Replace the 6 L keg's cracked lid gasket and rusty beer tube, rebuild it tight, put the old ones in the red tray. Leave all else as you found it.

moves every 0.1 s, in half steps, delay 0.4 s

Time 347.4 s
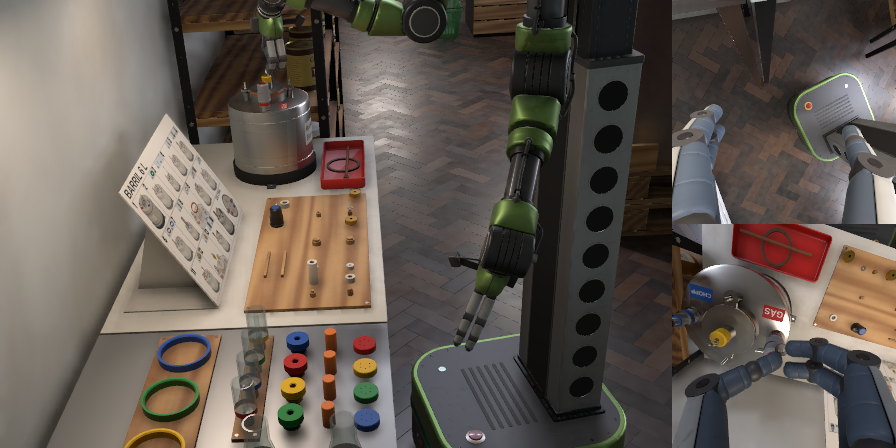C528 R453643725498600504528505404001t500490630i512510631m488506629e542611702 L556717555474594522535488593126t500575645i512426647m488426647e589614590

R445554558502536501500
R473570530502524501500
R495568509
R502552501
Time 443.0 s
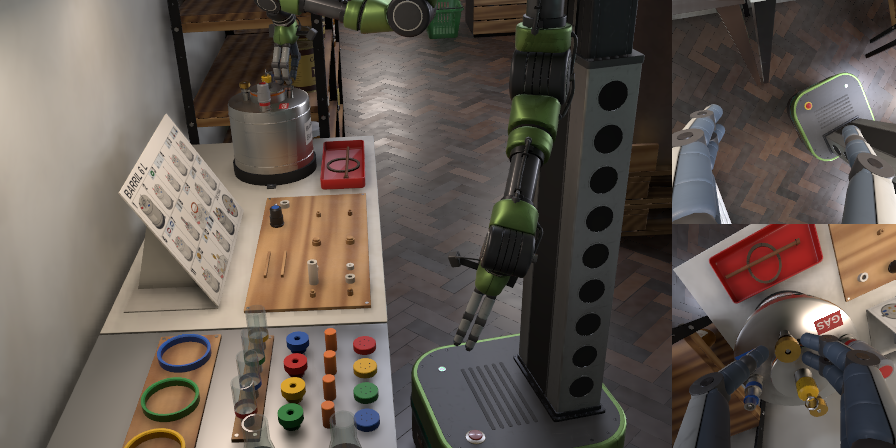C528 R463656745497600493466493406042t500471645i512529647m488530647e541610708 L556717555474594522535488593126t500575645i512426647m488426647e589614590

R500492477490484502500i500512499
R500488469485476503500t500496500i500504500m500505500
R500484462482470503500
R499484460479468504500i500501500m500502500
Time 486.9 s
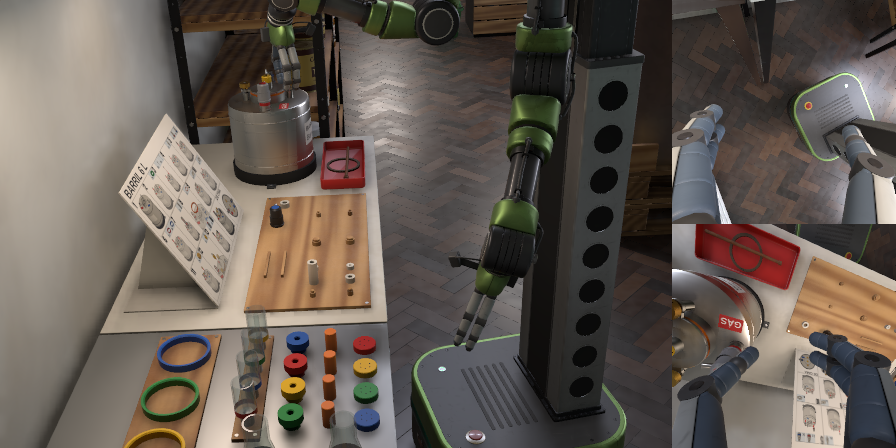C528 R465648704502600495541494409055t500463645i512535647m488536646e554613699 L556717555474594522535488593126t500575645i512426647m488426647e589614590

R474596399497484500500
R473598400497484500500
R472602405499484502500
R474604412499484502500
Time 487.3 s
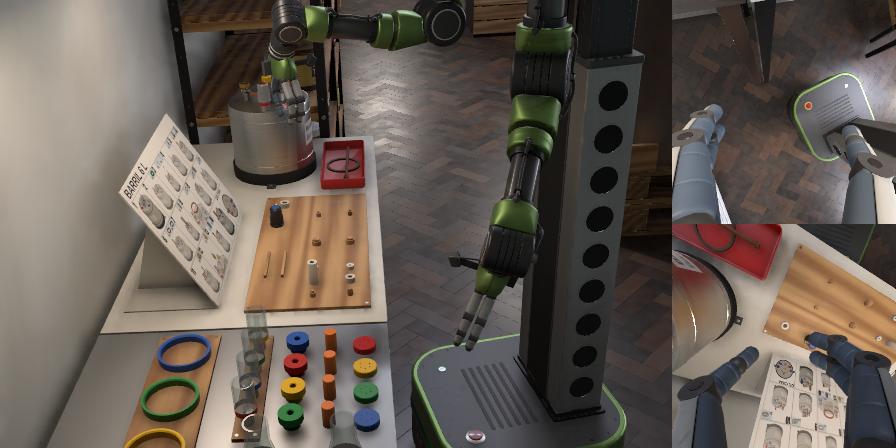C528 R464665683503600495551494414055t500463645i512535647m488536646e553613695 L556717555474594522535488593126t500575645i512426647m488426647e589614590

R480602427499486502500
R484594443499488502500
R492578465500490500500
R497560482
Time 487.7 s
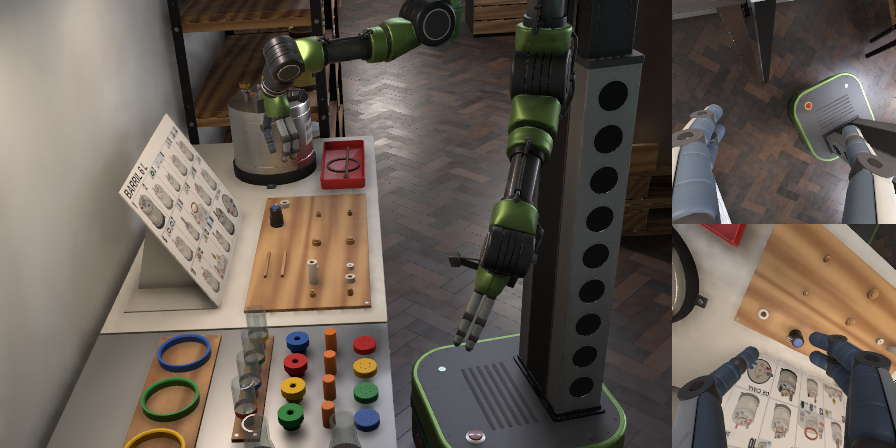C528 R459681667504600495559494419055t500463645i512535647m488536646e544611689 L556717555474594522535488593126t500575645i512426647m488426647e589614590

R501536496
R502516501499498502500
hold
hold
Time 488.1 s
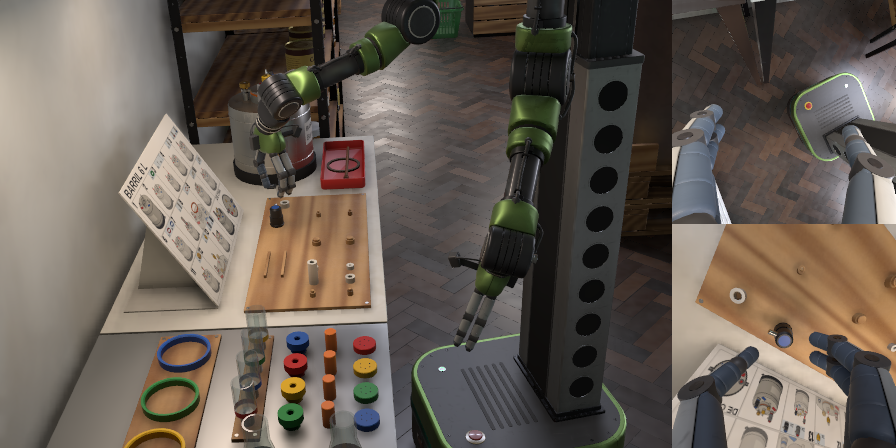C528 R457697658504600496564494423055t500463645i512535647m488536646e536607684 L556717555474594522535488593126t500575645i512426647m488426647e589614590

hold
hold
hold
hold
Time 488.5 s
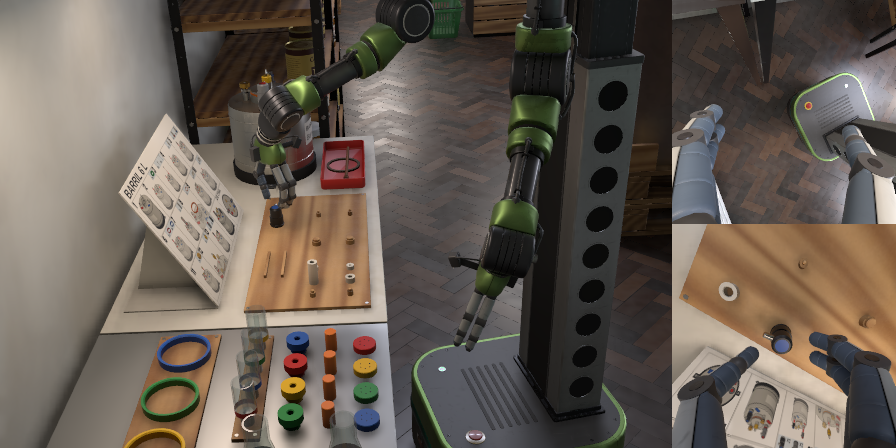C528 R457700658504600495565494424055t500463645i512535647m488536646e536607683 L556717555474594522535488593126t500575645i512426647m488426647e589614590

hold
R500500503
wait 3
R502498501
hold
hold
R499510502
R499522502
R497534500
R500540500498502499500
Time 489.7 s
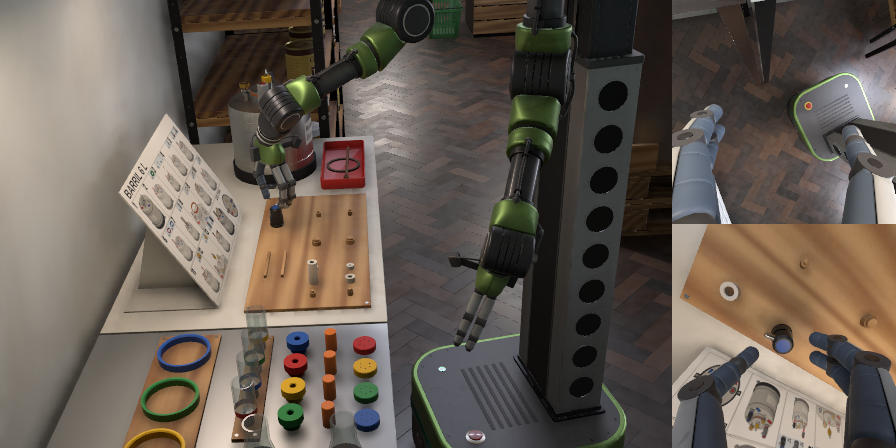C528 R456700658504600495565494424055t500463645i512535647m488536646e535607683 L556717555474594522535488593126t500575645i512426647m488426647e589614590

R500536500
R502526501
R500514503
hold
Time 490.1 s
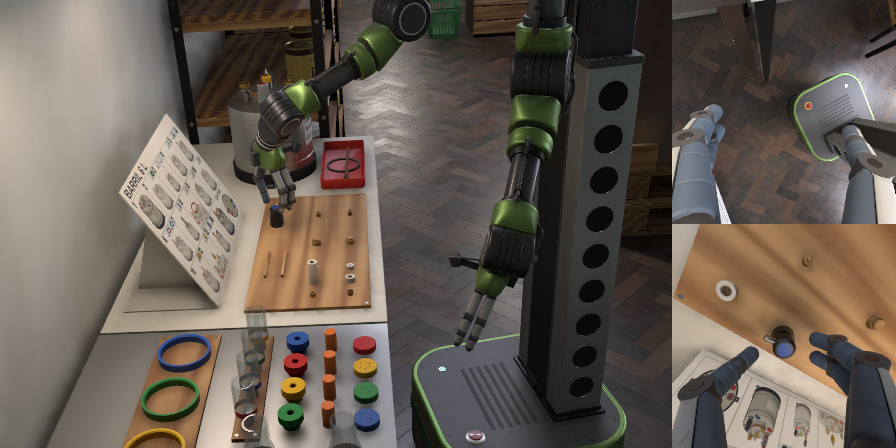C528 R456705658504600495565494424055t500463645i512535647m488536646e532605681 L556717555474594522535488593126t500575645i512426647m488426647e589614590

hold
hold
hold
Rt500505500i500495500m500495500
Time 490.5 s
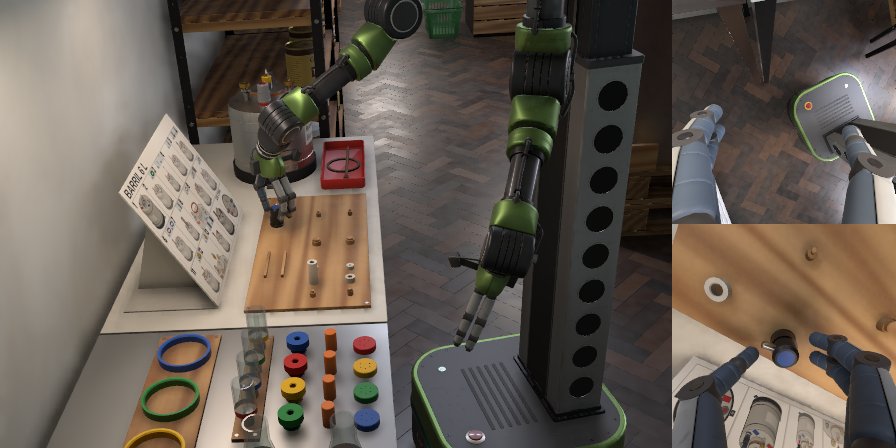C528 R456708658505600495564493424055t500463645i512535647m488536646e529603680 L556717555474594522535488593126t500575645i512426647m488426647e589614590

hold
R502500501t500505500i500495500
Rt500505500i500495500m500495500
Rt500505500i500495500m500495500
Rt500505500i500495500
Rt500505500i500495500m500495500
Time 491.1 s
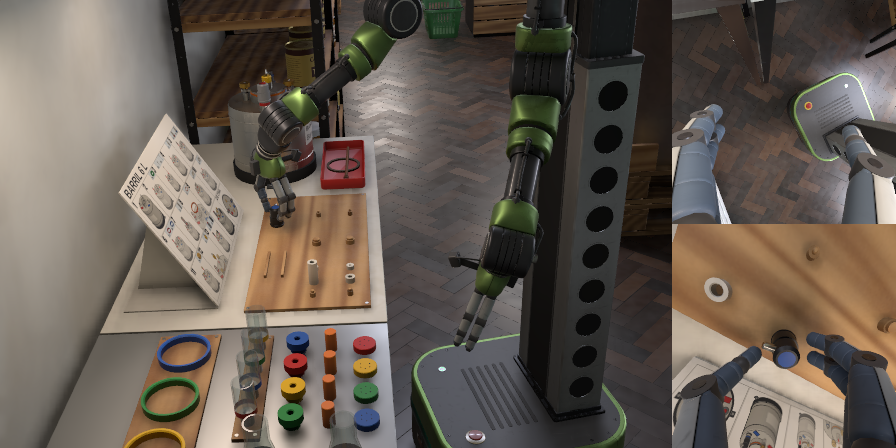C528 R456708658505600495564493424047t500468646i512531647m488532646e529603680 L556717555474594522535488593126t500575645i512426647m488426647e589614590

Rt500505500i500495500m500495500
Rt500505500i500495500
Rt500505500i500495500m500496500
Rt500505500i500495500m500496500
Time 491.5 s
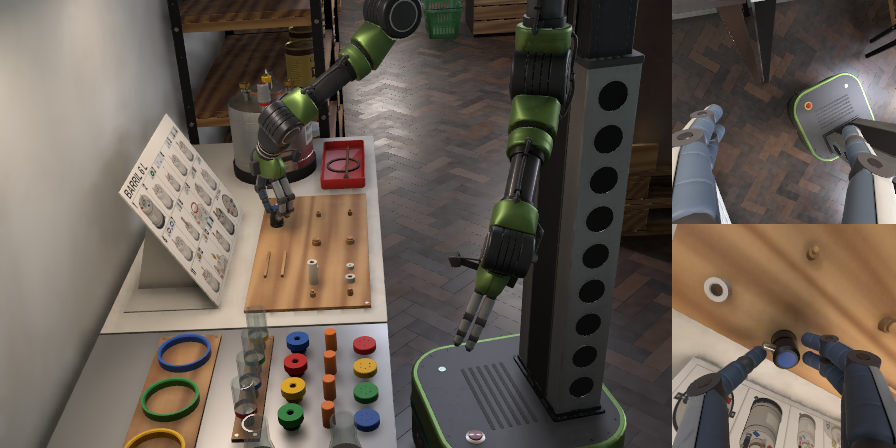C528 R456709658505600495564493424037t500472646i512527647m488527646e528603680 L556717555474594522535488593126t500575645i512426647m488426647e589614590

Rt500505500i500495500m500496500
Rt500505500i500495500m500496500
Rt500500499i500498500m500499500
Rt500515494i500489496m500489497
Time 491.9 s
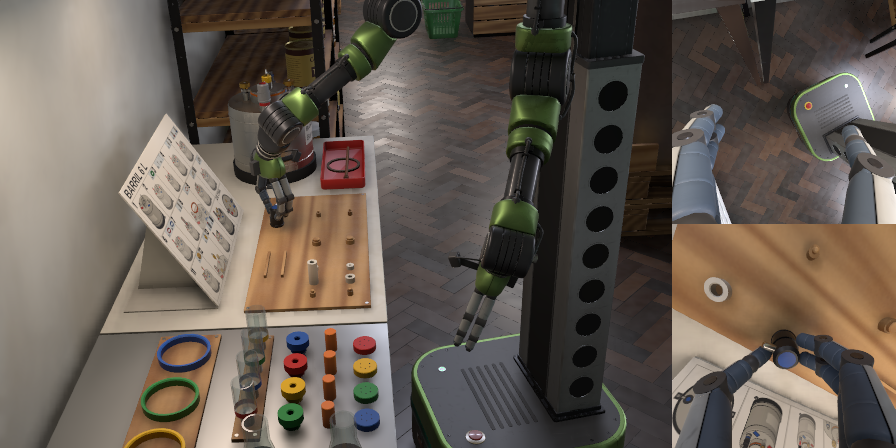C528 R456709658505600495564493424025t500479646i512520647m488522646e528603680 L556717555474594522535488593126t500575645i512426647m488426647e589614590

Rt500529485i500477490m500478491
Rt500538476i500469484m500469485
Rt500535477
Ri500468483m500469484
Rt500533479m500468484
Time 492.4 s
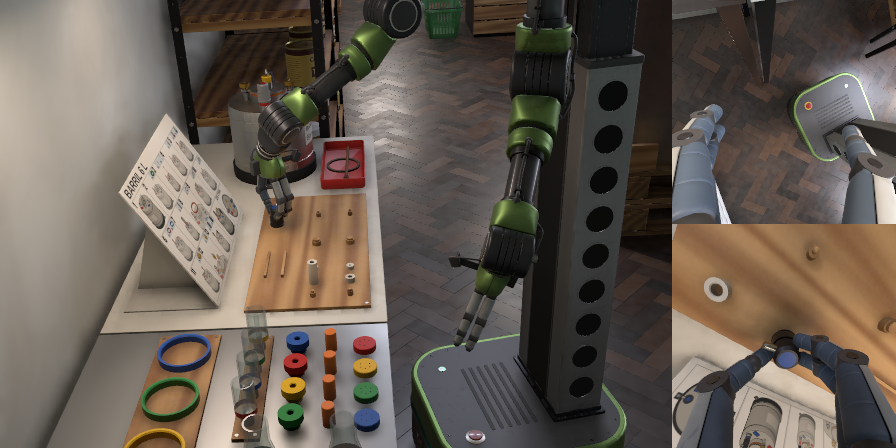C528 R456709658505600495564493424019t500482645i512518647m488519646e528603680 L556717555474594522535488593126t500575645i512426647m488426647e589614590

R502500501
hold
hold
R502502501
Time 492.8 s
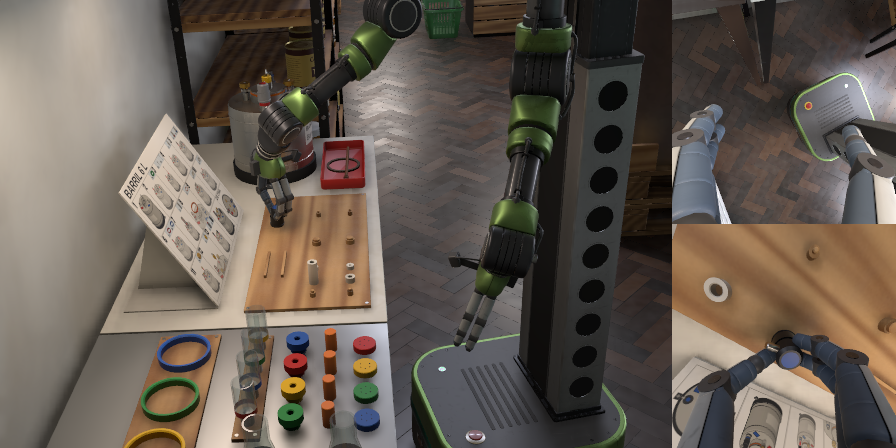C528 R456709658505600495564493424016t500485643i512518646m488519646e528603680 L556717555474594522535488593126t500575645i512426647m488426647e589614590

hold
hold
R502502501
R502504501
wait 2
Rt500533481
